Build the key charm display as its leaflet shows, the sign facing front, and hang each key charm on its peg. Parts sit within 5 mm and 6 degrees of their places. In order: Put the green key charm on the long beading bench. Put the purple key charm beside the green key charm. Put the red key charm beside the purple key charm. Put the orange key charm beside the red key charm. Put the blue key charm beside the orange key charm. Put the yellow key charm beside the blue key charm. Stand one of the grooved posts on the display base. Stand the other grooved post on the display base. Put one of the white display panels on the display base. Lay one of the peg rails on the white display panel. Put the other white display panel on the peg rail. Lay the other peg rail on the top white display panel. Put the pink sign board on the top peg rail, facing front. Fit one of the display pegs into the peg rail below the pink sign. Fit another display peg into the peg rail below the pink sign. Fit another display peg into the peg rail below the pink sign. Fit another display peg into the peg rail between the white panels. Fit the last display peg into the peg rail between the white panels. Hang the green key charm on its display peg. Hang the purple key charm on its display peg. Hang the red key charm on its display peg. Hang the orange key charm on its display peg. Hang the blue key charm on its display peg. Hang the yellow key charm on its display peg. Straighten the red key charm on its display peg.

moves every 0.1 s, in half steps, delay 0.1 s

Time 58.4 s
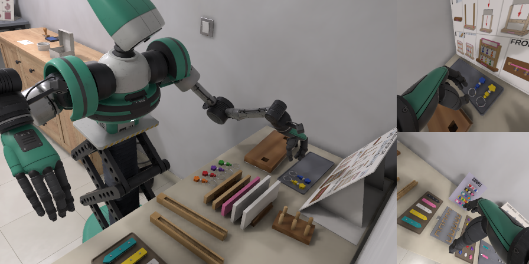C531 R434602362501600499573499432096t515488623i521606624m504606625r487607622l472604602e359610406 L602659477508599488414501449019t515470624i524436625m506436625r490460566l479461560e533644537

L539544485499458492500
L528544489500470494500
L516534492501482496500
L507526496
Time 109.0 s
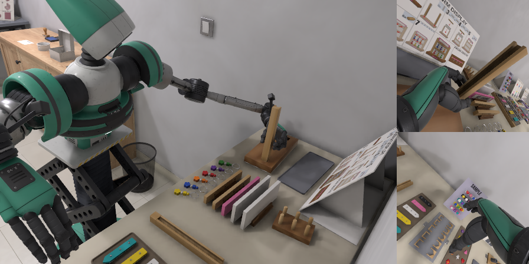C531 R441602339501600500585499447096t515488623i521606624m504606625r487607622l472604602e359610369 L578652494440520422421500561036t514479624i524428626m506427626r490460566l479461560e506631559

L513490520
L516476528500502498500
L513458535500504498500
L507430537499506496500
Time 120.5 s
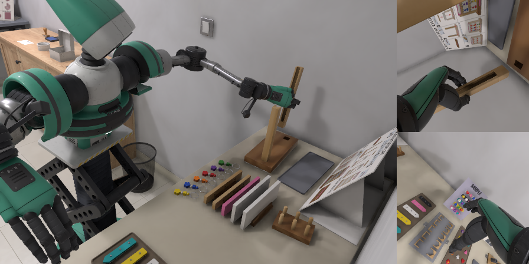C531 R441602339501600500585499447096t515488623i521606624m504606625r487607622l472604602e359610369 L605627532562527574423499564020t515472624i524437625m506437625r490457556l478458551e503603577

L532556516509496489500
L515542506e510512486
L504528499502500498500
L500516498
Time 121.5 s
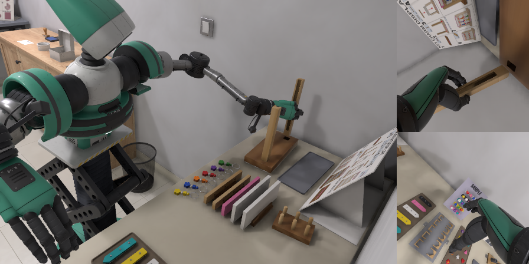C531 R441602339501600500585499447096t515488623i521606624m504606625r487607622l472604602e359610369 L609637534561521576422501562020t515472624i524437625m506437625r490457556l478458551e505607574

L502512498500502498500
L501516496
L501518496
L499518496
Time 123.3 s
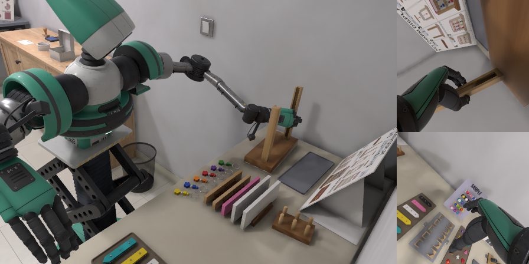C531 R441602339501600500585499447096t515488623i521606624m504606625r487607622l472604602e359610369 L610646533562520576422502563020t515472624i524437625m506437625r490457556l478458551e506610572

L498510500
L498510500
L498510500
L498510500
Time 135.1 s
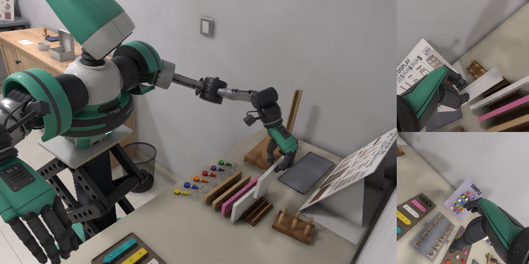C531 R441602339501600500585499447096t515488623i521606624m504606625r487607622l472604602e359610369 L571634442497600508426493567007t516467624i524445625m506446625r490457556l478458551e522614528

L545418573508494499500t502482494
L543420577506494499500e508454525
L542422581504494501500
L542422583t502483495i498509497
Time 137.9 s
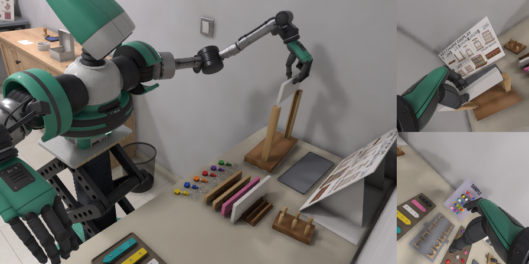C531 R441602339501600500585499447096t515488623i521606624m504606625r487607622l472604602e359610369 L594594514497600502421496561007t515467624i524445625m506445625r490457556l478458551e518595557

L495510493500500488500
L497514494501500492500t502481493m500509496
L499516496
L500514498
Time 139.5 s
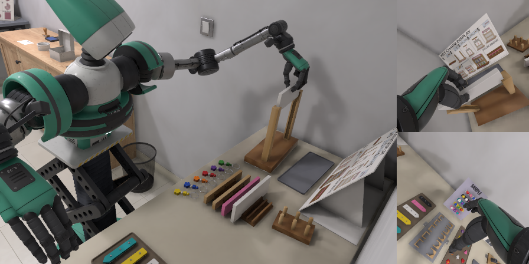C531 R441602339501600500585499447096t515488623i521606624m504606625r487607622l472604602e359610369 L594604512503600503421500561007t515468624i524445625m506445626r490457556l478458551e514600564

L498576500
L498580500498502498500
L500584500t502483495i498509497m499509496
L500584500t502480493i498510496m499510495
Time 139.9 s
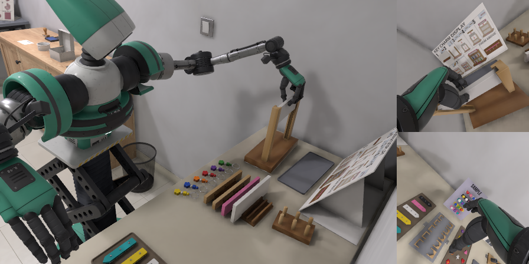C531 R441602339501600500585499447096t515488623i521606624m504606625r487607622l472604602e359610369 L594620512503600502421501562007t515467624i524445625m506445625r490457556l478458551e509604570

L500582498t502479493i497511496
L500582500t502480493i497510496
L500582498498502500500t502481493
L500582500t502482494i498509496m500509495
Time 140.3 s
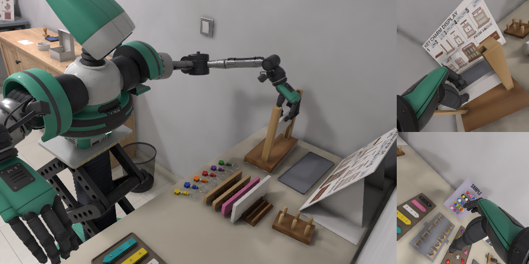C531 R441602339501600500585499447096t515488623i521606624m504606625r487607622l472604602e359610369 L594638512503600501421501562007t515467624i523445626m505445625r490457556l478458551e506606573

L498576500t502483495m500508496
L498568500
L500552500t502484495
L500536500i499508497
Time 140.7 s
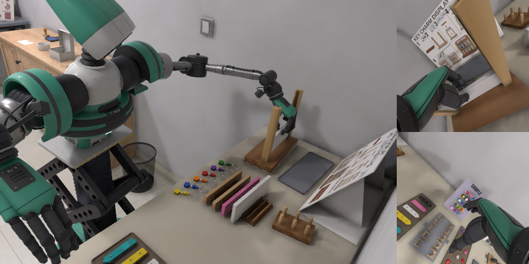C531 R441602339501600500585499447096t515488623i521606624m504606625r487607622l472604602e359610369 L594652512503600501422502562007t515467624i523446625m506445625r490457556l478458551e505609574

L500520500
L500510500
L500504500
hold
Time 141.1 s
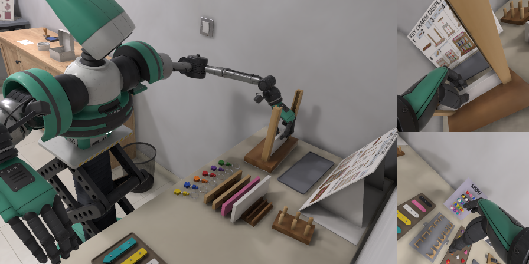C531 R440602339501600500585499447096t515488623i521606624m504606625r487607622l472604602e359610369 L594655512503600501422502562007t515467624i523445625m506445625r490457556l478458551e505609574

hold
Lt501492498i499504499m500504498
Lt500501500i500501500m500501500
Li500499500m500499500
Lt500501500i500498500m500498500
Lt500501500i500497500m500497500
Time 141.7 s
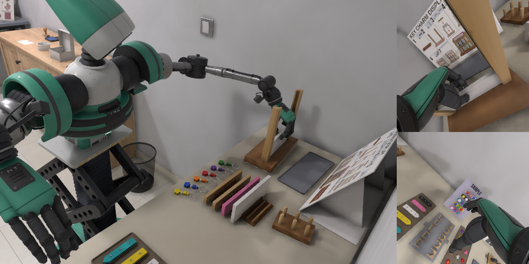C531 R441602339501600500585499447096t515488623i521606624m504606625r487607622l472604602e359610369 L594655512503600501422502562010t514470624i523445626m506445626r490457556l478458551e505609574

Lt500502500i500497500m500497500
Lt501504500i500493500m500493500r500502503l501502502
Lr500503504l501503503
Lt500501500r500500505l500502505
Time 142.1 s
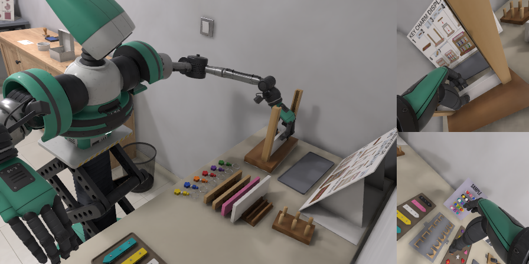C531 R441602339501600500584499447096t515488623i521606624m504606625r487607622l472604602e359610369 L594655512503600501422502562018t515472624i523439626m506439625r490458558l478460552e505609574

Lt500498500r500500503
L500496500t500497500r500500502l501500503
L500492500r500500502l501500502
L496482503r500500502
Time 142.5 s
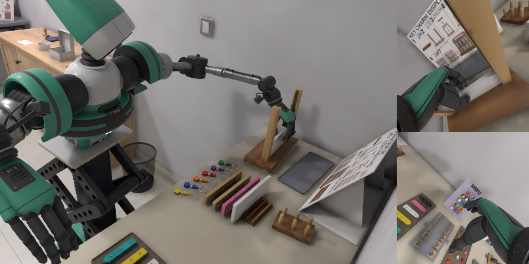C531 R441602339501600500585499447096t515488623i521606624m504606625r487607622l472604602e359610369 L594655512503600501422502562020t515471624i523436626m506436626r490459562l479461557e505609574

L491470507r500500502l500500502
L479458521498502498500r500500502
L463448536r500500502
L446446546498502498500l500500501
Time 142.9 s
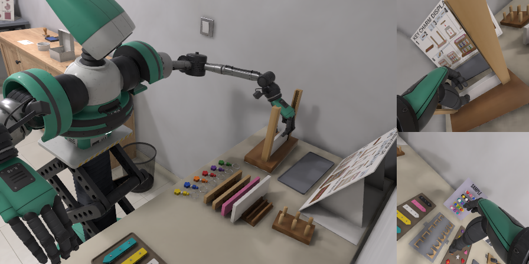C531 R441602339501600500585499447096t515488623i521606624m504606625r487607622l472604602e359610369 L591648514504600500422503563019t515471624i523436626m506436626r490459564l478461559e501602580

L430450548498502498500r500501501
L422464531496502499500r500501501
L420482503496502499500
L421504467
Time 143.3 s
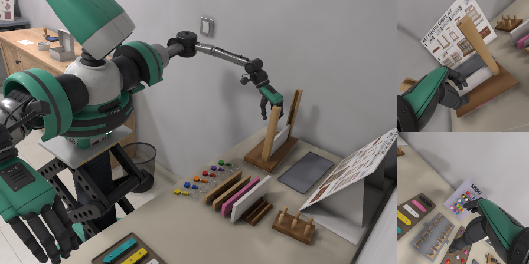C531 R440602339501600500585499447096t515488623i521606624m504606625r487607622l472604602e359610369 L577640522506600498423506563019t515471624i523436626m506436626r490460566l478461560e488581588

L424522434498502500500
L427532409496502501500
L429534397496502499500
L430534391495504497500
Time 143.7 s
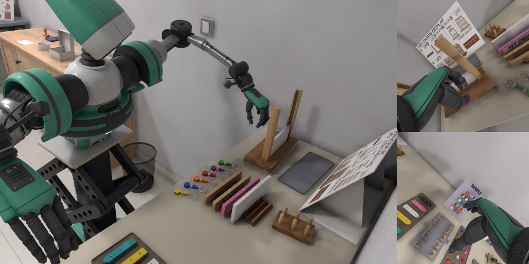C531 R441602339501600500584499447096t515488623i521606624m504606625r487607622l472604602e359610369 L562644508506600496424507564019t515471624i523436626m506436626r490460566l478461560e488579588

L434534386493504495500
L436530386491504495500
L437528384491504495500
L439526383493506495500e551626448
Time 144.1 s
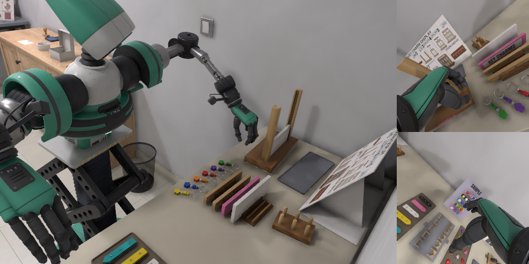C531 R441602339501600500585499447096t515488623i521606624m504606625r487607622l472604602e359610369 L549650485509599492426512566019t515471624i523436626m506436626r490460566l478461560e497598583

L439528385493506493500e545626433
L443530393493506493500
L451538410493504495500
L464538430494502497500
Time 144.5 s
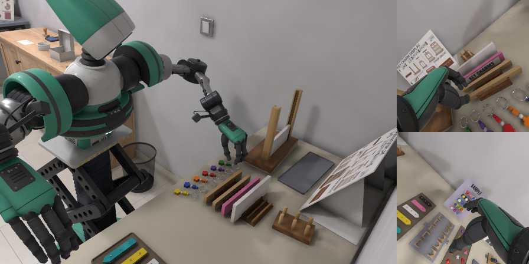C531 R441602339501600500585499447096t515488623i521606624m504606625r487607622l472604602e359610369 L537656462513598487429518568019t515471624i523436626m506436626r490460566l478461560e505622569

L473540453
L484534474498502498500
L492526489
L498514498
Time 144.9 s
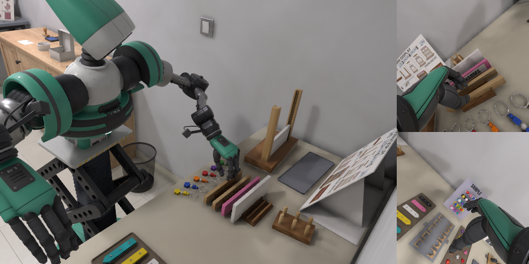C531 R441602339501600500585499447096t515488623i521606624m504606625r487607622l472604602e359610369 L532664453514598485430521568019t515471624i523436626m506436626r490460566l478461560e504629564

hold
hold
L500500500
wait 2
L500504502
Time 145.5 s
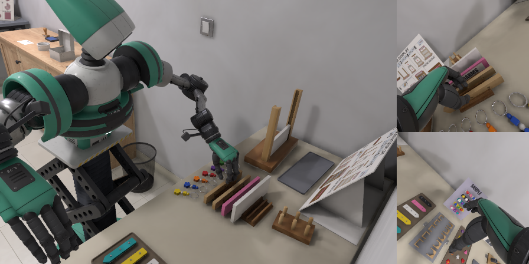C531 R441602339501600500585499447096t515488623i521606624m504606625r487607622l472604602e359610369 L532665453514598484430521568019t515471624i523436626m506436626r490460566l478461560e504630564

L498510502
L498520502500498500500
L498526502
L500522500
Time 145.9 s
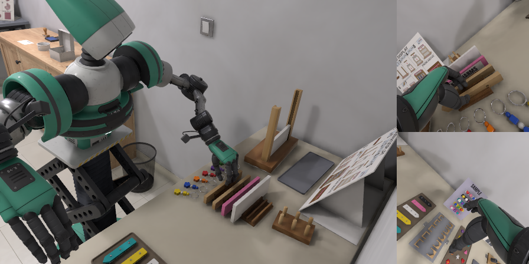C531 R441602339501600500585499447096t515488623i521606624m504606625r487607622l472604602e359610369 L532668454514598484429521568019t515471624i523436626m506436626r490460566l478461560e503631564

L500514500
hold
hold
hold
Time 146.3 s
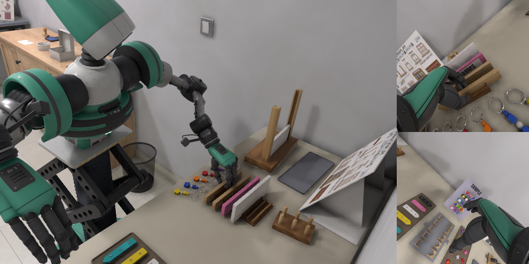C531 R441602339501600500585499447096t515488623i521606624m504606625r487607622l472604602e359610369 L532670454514598484429521567019t515471624i523436626m506436626r490460566l478461560e503631564

Lt500497500i500504500m501503500
Lt500495500i500506500m501505500
Lt500495500i500506500m500505500
Lt500495500i500505500m500505500
Lt500494498i500504498m500503498
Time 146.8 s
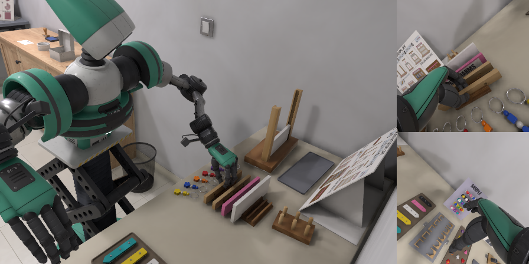C531 R441602339501600500585499447096t515488623i521606624m504606625r487607622l472604602e359610369 L532670454514598484429521567010t515466625i524442626m506441626r490460566l478461560e503631564

Lt502481493i498510496m499508496r500500498l501499498
Lt503471487i497514494m499513493r500500497
L500500500t503473488m499512494l501499497
Lt503473488i498514494r500500497
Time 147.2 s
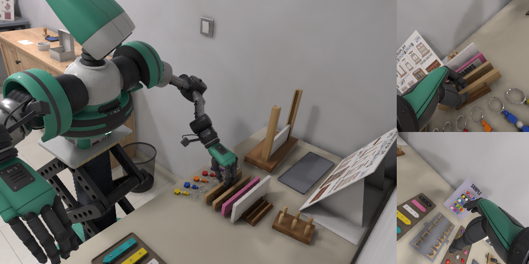C531 R441602339501600500585499447096t515488623i521606624m504606625r487607622l472604602e359610369 L532670454514598484429521567006t515464624i523443625m506443625r490460564l479460557e503631564

L500494500r500500497l500500498
L500486500t503475489r500500497l500500498
L500476500
L500470500t503477490i497512495m499510495r500499497l500499498
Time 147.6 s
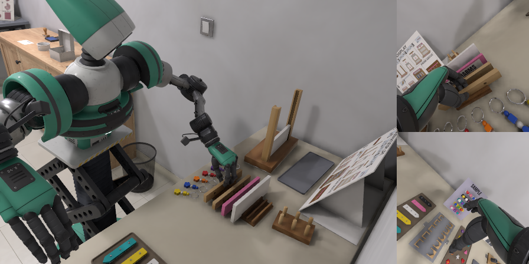C531 R441602339501600500585499447096t515488623i521606624m504606625r487607622l472604602e359610369 L532668454514598484429521567006t515464624i524443625m506443625r490460560l479460555e503631564

L500472500t503478490l500499498
L500480500t503479491r500499497l500499498
L500490500l500499498
Lt503477490r500499498l500499498
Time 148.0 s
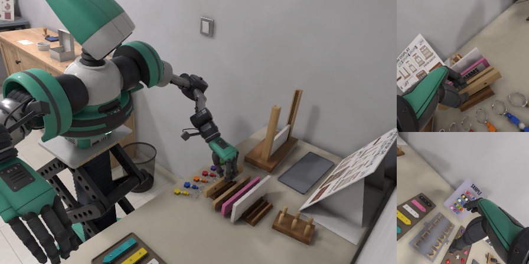C531 R441602339501600500585499447096t515488623i521606624m504606625r487607622l472604602e359610369 L532664454514598484429521568006t515464624i524443625m506443625r490459557l478459552e504630564

Lt503476490i497513495
hold
Lt503475490m500511495r499498499
L503496504
